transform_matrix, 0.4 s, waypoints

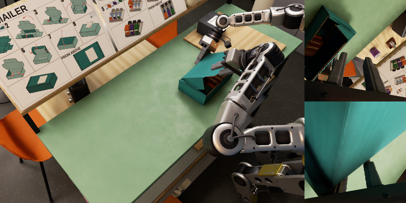R 580 0 41, 2 71 -71, 2 71 71, 26. L 418 162 239, 66 -2 -75, 67 46 58, 30. Base. Camera 183 797 925, 38 -44 -81, -76 -65 0
right matrix: -1.000 0.021 0.018 0.580 0.028 0.707 0.707 0.000 0.002 0.707 -0.707 0.041; gripper: 0.026
left matrix: -0.336 0.674 0.658 0.418 0.889 0.458 -0.015 0.162 -0.312 0.579 -0.753 0.239; gripper: 0.030
base: 0.000 0.000 0.000

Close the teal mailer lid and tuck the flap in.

right matrix: -1.000 0.022 0.018 0.580 0.028 0.708 0.705 0.000 0.002 0.706 -0.709 0.040
left matrix: 0.010 0.711 0.703 0.402 1.000 0.004 -0.018 0.020 -0.015 0.703 -0.711 0.234
